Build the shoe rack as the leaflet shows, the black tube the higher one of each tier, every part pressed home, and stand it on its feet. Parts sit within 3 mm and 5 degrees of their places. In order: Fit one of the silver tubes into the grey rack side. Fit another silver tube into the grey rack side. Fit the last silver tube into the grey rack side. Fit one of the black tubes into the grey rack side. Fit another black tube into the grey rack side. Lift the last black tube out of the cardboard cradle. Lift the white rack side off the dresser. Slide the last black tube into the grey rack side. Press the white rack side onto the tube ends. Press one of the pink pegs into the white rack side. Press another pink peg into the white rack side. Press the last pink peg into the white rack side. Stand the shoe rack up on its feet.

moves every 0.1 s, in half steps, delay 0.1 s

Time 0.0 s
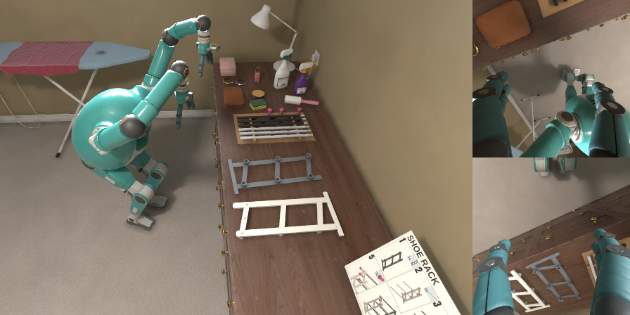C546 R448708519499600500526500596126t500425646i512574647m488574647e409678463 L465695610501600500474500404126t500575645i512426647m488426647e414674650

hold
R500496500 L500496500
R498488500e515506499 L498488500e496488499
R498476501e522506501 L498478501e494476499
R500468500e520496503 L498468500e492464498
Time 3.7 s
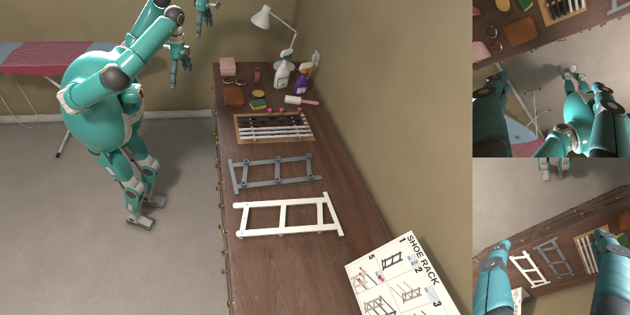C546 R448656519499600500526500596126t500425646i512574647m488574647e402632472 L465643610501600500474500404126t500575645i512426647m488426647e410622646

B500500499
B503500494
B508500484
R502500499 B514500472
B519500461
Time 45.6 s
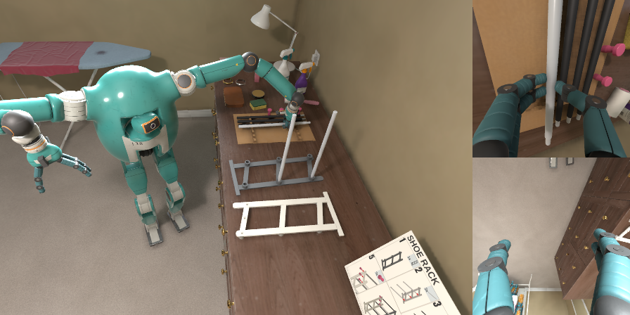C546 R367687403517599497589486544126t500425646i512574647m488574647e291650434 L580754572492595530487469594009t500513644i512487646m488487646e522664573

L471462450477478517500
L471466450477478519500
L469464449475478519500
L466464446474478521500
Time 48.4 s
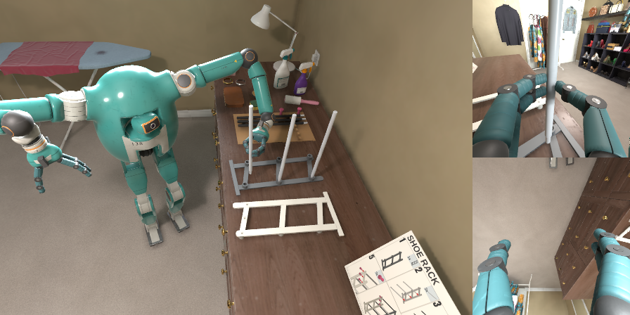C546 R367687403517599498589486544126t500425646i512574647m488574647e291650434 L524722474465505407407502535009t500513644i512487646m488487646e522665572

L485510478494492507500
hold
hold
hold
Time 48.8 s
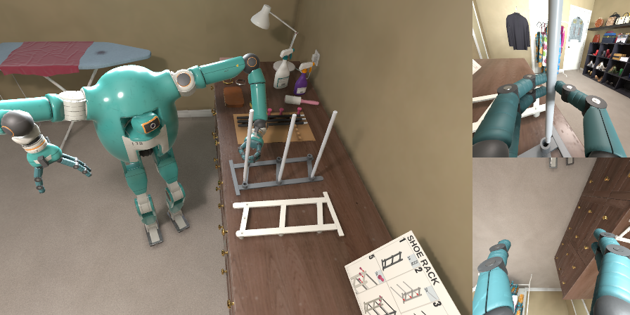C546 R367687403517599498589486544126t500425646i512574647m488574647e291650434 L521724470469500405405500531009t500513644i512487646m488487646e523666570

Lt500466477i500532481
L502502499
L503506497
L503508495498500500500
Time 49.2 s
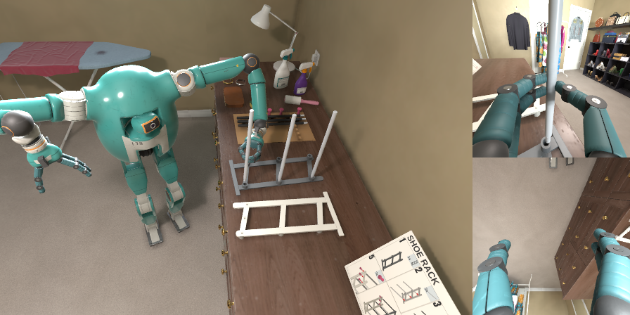C546 R367687403517599498589486544126t500425646i512574647m488574647e291650434 L522724470469500405405500531009t500513644i512487646m488487646e523667570

L504510493
L501510494498500500500
L500510498
L500510500
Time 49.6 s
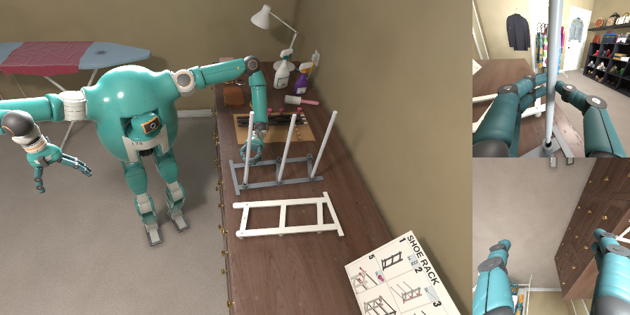C546 R367687403517599498589486544126t500425646i512574647m488574647e291650434 L522726468469499405405501531009t500513644i512487646m488487646e524669568

L500512500
L500512500
L500510500
L500510500
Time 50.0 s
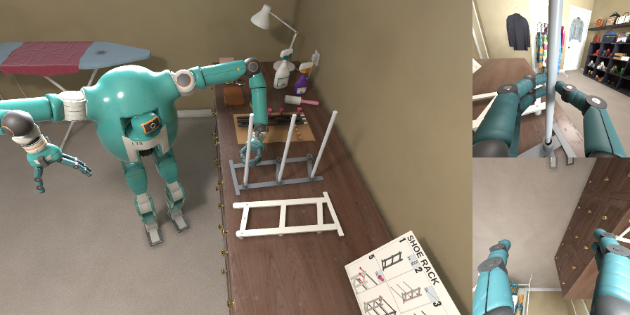C546 R367687403517599498589486544126t500425646i512574647m488574647e291650434 L522729468469499405405501531009t500513644i512487646m488487646e525670567

L500512500
L500512500
L500510500
L500510500
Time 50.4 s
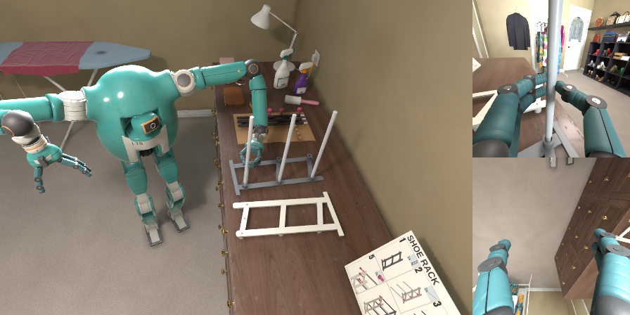C546 R367687403517599498589486544126t500425646i512574647m488574647e291650434 L522731468469499405405500531009t500513644i512487646m488487646e525672566

L500512500
L500512500
L500510500
L500512500
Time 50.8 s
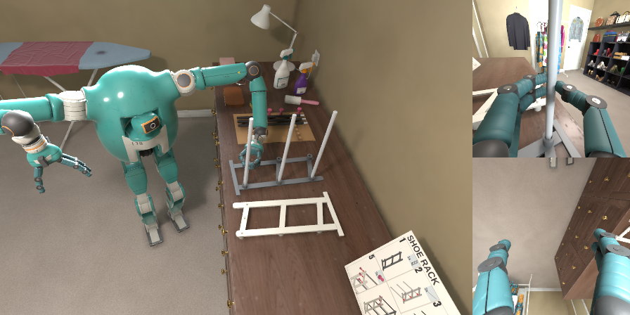C546 R367687403517599497589486544126t500425646i512574647m488574647e291649434 L522733468469498405405501531009t500513644i512487646m488487646e526673565

L502516500
L502522500
L503526503
L503530505t500465475i500531482
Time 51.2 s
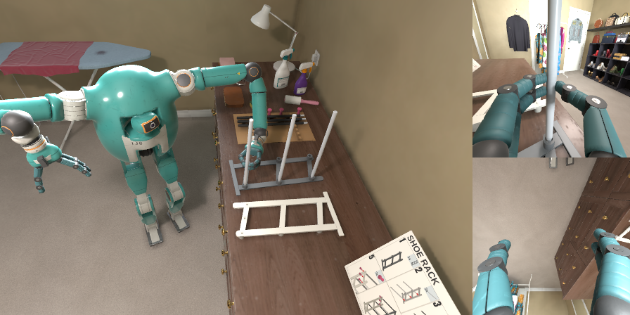C546 R367687403517599498589486544126t500425646i512574647m488574647e291649434 L522733468468497405405501532009t500513644i512487646m488487646e526675564

R502500499 L502500499500500500500
hold
hold
hold
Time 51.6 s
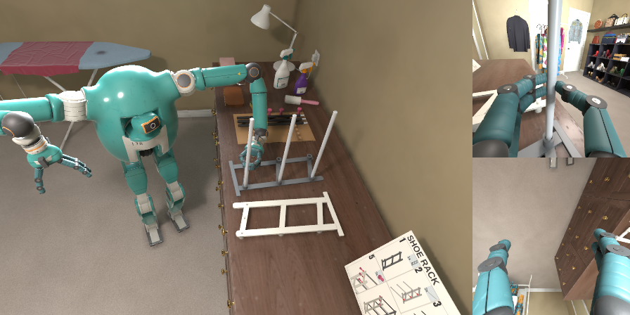C546 R367687403517599498589486544126t500425646i512574647m488574647e291650434 L523733468468496405405501532008t500513644i512487646m488487646e526675564

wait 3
L500498500
hold
L500496500
hold
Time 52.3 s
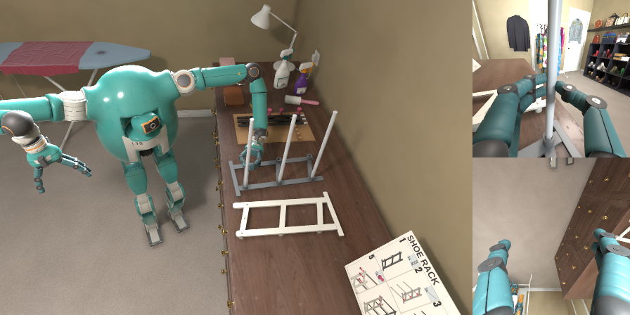C546 R367687403517599497589486544126t500425646i512574647m488574647e291650434 L523733468469497405405501531008t500513644i512487646m488487646e526674564

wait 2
Lt500481490i500517493m500517493
Lt500501500i500501500m500501500
Lt500501500i500499500m500499500
Lt500502500i500497500m500497500
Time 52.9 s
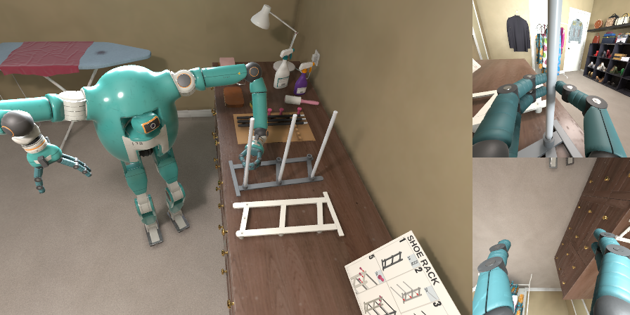C546 R367687403517599497589486544126t500425646i512574647m488574647e291650434 L523733468469497405405501531011t500515644i512486647m488487646e526674564

Lt500502500i500496500m500496500
hold
Lt500502500
Li500498500m500498500
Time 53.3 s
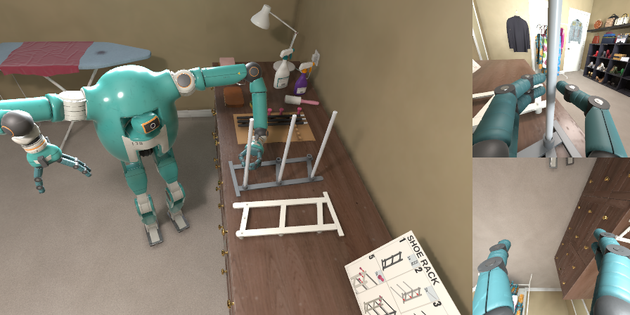C546 R367687403517599498589486544126t500425646i512574647m488574647e291650434 L523733468468496405405501532019t500518644i512482647m488482646e526674564

Lt500502501i500498500m500498500
Lt500502501
L503502513t500503501
L509502531m500499500
L517504549504502499500
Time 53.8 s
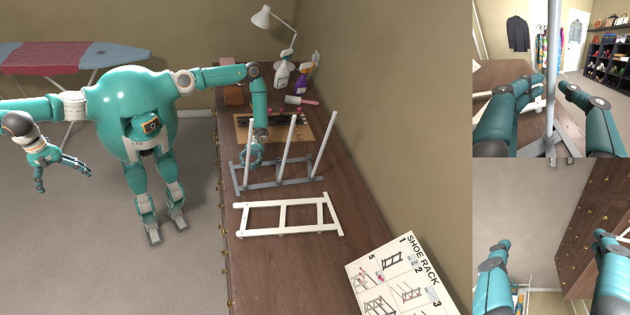C546 R367687403517599498589486544126t500425646i512574647m488574647e291650434 L523733471469497405405501531023t500520645i512480647m488481646e526674565

L524506561508506494500
L527512558513512489500
L526518545518518484500
L526518535523520481500
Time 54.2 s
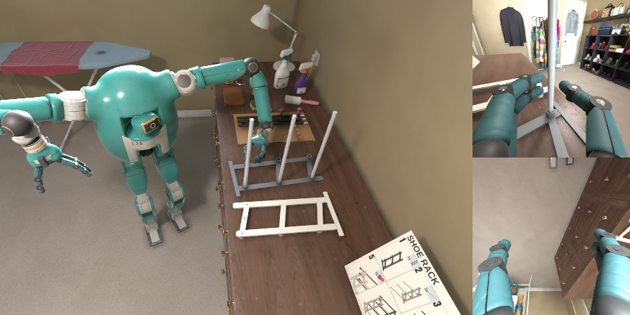C546 R367687403517599497589486544126t500425646i512574647m488574647e291650434 L529736483461508408408505539024t500521645i512480647m488480647e524670569

L526518535526520479500
L526516537524520479500
L527516540523522481500
L528514544523522481500
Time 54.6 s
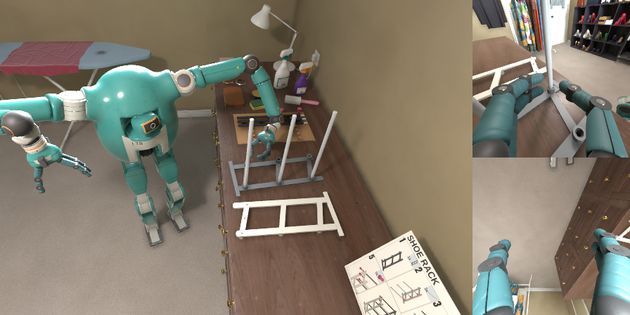C546 R367687403517599497589486544126t500425646i512574647m488574647e291650434 L535740491451531419417511555024t500521645i512480647m488480647e524668570

L529510548524520479500
L530506555526520479500
L529504557525522481500
L530504561523522481500
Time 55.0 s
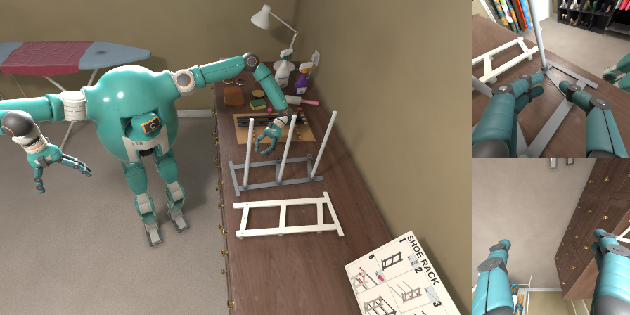C546 R367687403517599497589486544126t500425646i512574647m488574647e291650434 L541743503446553435428511569024t500521645i512480647m488480647e523665571

L530504563524520479500
L531502565524520479500
L531502567524522479500
L531504567525522481500
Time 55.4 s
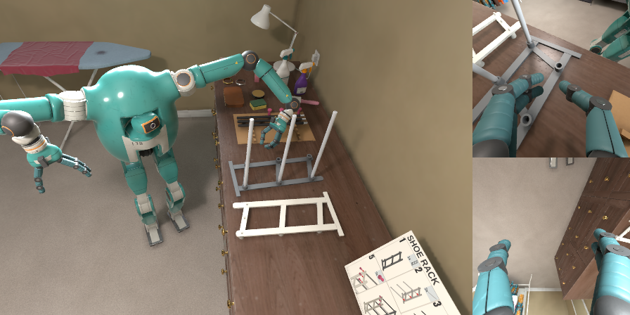C546 R367687403517599498589486544126t500425646i512574647m488574647e291650434 L548744518447571454442509581024t500521645i512480647m488480647e522663572

L531504567525520481500
L531506567524520479500
L530506571524522479500
L532508572526522479500
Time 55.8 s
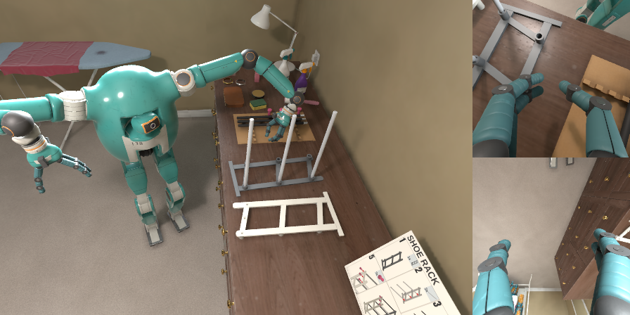C546 R367687403517599498589486544126t500425646i512574647m488574647e291650434 L556745534454585476456501590024t500521645i512480647m488480647e521662573

L532510572526520479500
L534512572523520481500
L538512573523522481500
L540514574526522479500
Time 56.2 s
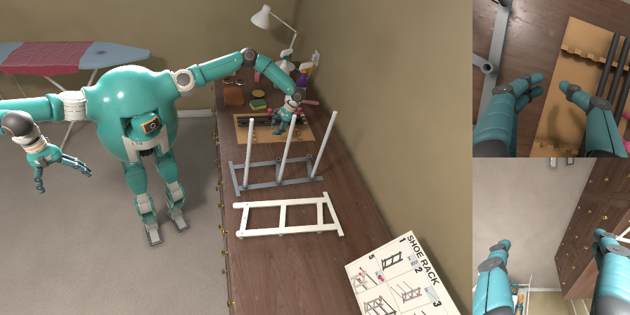C546 R367687403517599498589486544126t500425646i512574647m488574647e291650434 L564748550465594499469490595024t500521645i512480647m488480647e521661574

L542516574526520479500
L541518576524520479500
L542520574523520481500
L541518570523518483500
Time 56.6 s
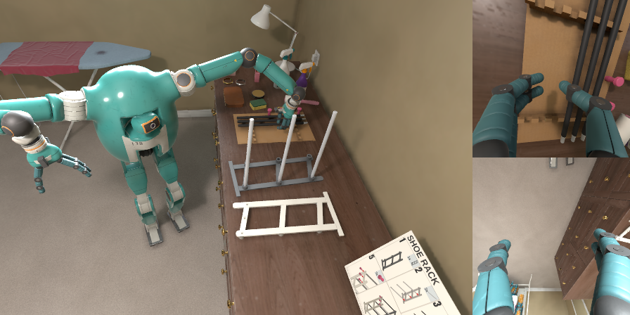C546 R367687403517599498589486544126t500425646i512574647m488574647e291650434 L574752567482596520481477595024t500521645i512480647m488480647e521662575

L535516560520516484500
L528512546516514485500
L520510536511512488500
L513506524508506494500
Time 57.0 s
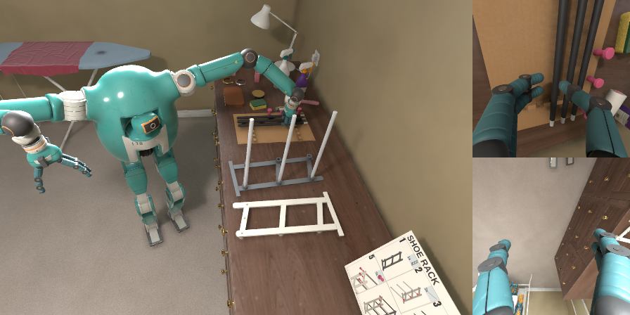C546 R367687403517599498589486544126t500425646i512574647m488574647e291650434 L581755578495594533489467594024t500521645i512480647m488480647e521663575

L506504510
hold
L500500500
hold
L501506504
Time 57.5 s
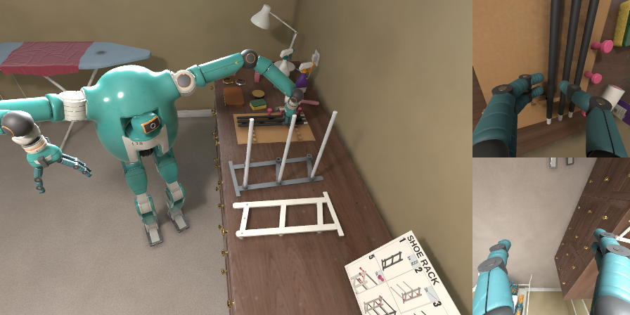C546 R367687403517599498589486544126t500425646i512574647m488574647e291650434 L581755579496594534489465593024t500521645i512480647m488480647e521663574

L502520509
L503532513
L503540515499502498500
L501540515
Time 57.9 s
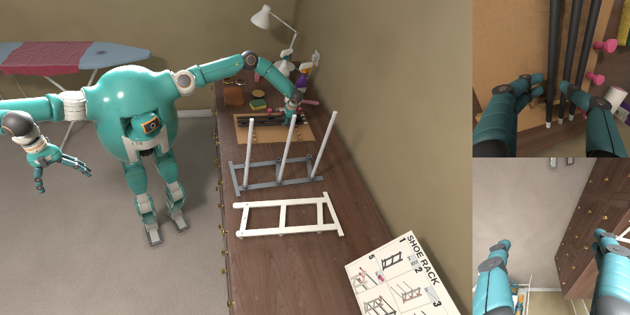C546 R367687403517599498589486544126t500425646i512574647m488574647e291650434 L582760581496594534489466593024t500521645i512480647m488480647e522666573

L499532514500500500500
L498522508
hold
L500502500
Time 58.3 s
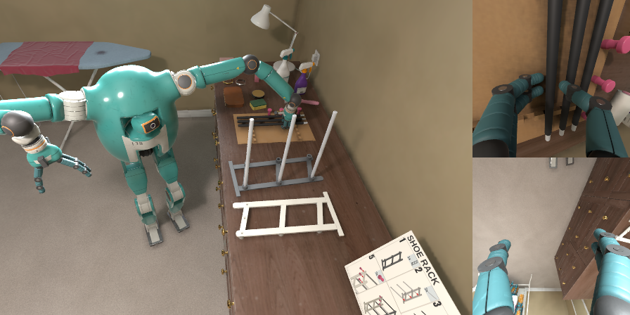C546 R367687403517599498589486544126t500425646i512574647m488574647e291650434 L582766584496594534489466593024t500521645i512480647m488480647e523669572

hold
hold
Lt500495500i500506500m500505500
hold
Lt500495500i500506500m500505500
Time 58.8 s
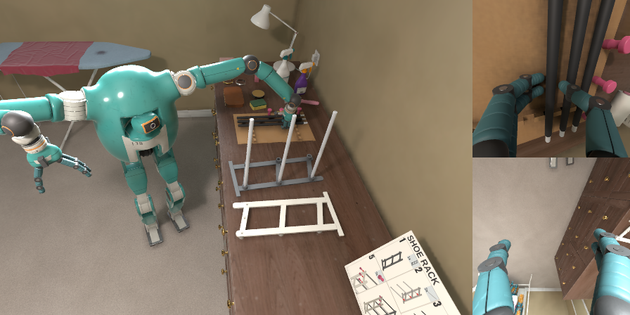C546 R367687403517599498589486544126t500425646i512574647m488574647e291650434 L582766584496594534489466593017t500518645i512484647m488483647e523669572

Lt500495500i500506500m500505500
Lt500495500i500501499m500505500
Lt500499500i500502499m500501500
Lt500485493i500514494m500511495
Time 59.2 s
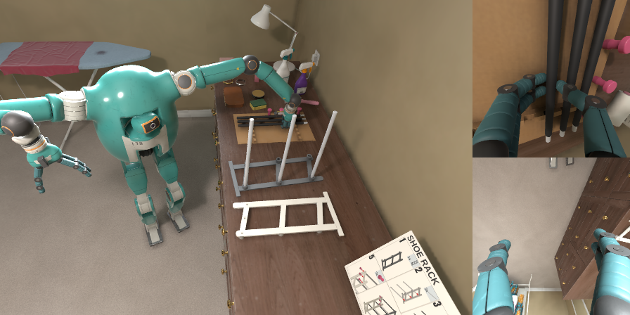C546 R367687403517599498589486544126t500425646i512574647m488574647e291650434 L582766583496594534489466593013t500515646i512485647m488486647e523669572

Lt500471482i500526487m500523488
Lt500462472i500533481m500531482
Lt500464474i500532482m500530483
L500488500t500465476
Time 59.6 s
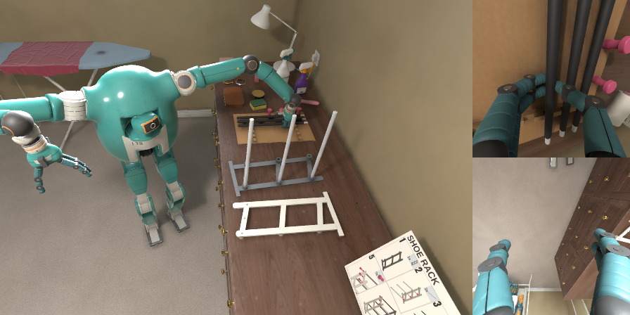C546 R367687403517599498589486544126t500425646i512574647m488574647e291650434 L582766584496594534489466593008t500512643i512487646m488487646e523669572

L500466500t500466477
L499446498498496501500i500533482
L492434498491492502500
L486438497485486504500
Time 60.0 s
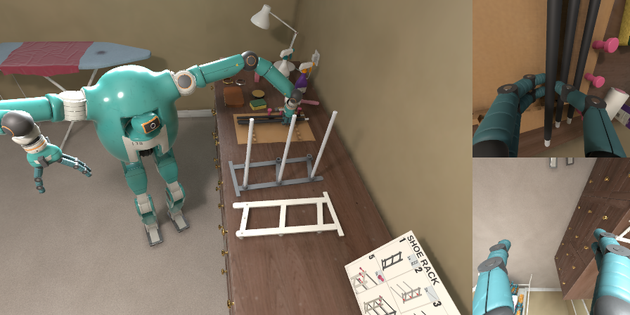C546 R367687403517599498589486544126t500425646i512574647m488574647e291650434 L581756583495595531487468594008t500511643i512487646m488487646e521663576

L481448495480478507500
L476458496477474509500
L476462496475474508500
L476464496475474508500
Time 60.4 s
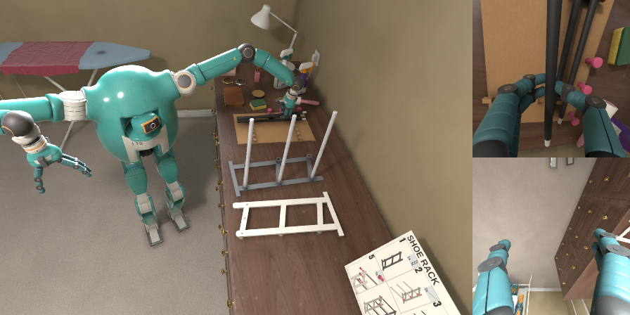C546 R367687403517599498589486544126t500425646i512574647m488574647e291650434 L576746582485598513471483594008t500511643i512487646m488487646e517658580

L477464494475472510500
L480464489475472510500
L485468484475472508500
L488472481475472508500
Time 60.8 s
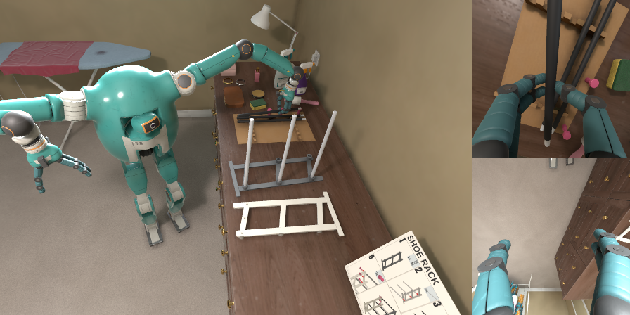C546 R367687403517599498589486544126t500425646i512574647m488574647e291650434 L571739579478597491453498588008t500511643i512487646m488487646e515655582

L494476476475472508500
L499478469477472509500
L503482464477472511500
L507486456477472511500
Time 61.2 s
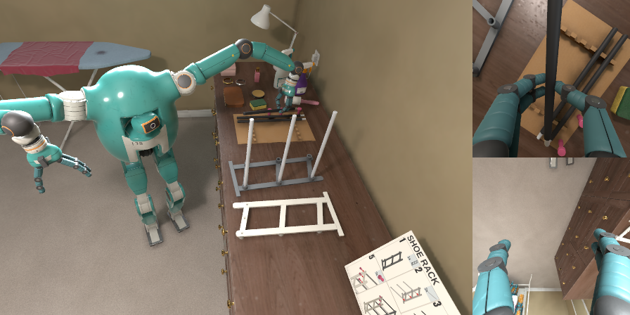C546 R367687403517599498589486544126t500425646i512574647m488574647e291650434 L571734572476592469435508575008t500511643i512487646m488487646e515655582

L513490454479470509500
L518490451479470509500
L521492447477472509500
L525490448475472508500
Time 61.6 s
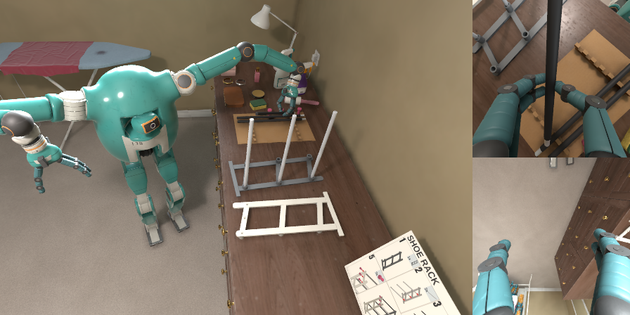C546 R367687403517599498589486544126t500425646i512574647m488574647e291650434 L574731561478583449419514558008t500511643i512487646m488487646e517658580

L527488449473472508500
L530486452474474506500t500467478i500533481m500531482
L532486454474476506500
L534484455472476505500
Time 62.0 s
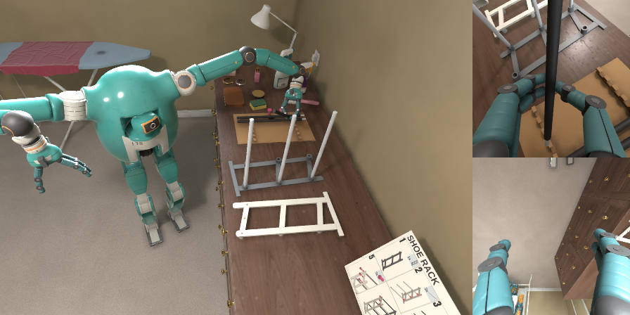C546 R367687403517599498589486544126t500425646i512574647m488574647e291650434 L581728550485571431409518537008t500512643i512487646m488487646e520663578

L535482457470476505500
L537480460470476503500
L539480460470478503500
L541480460468478503500
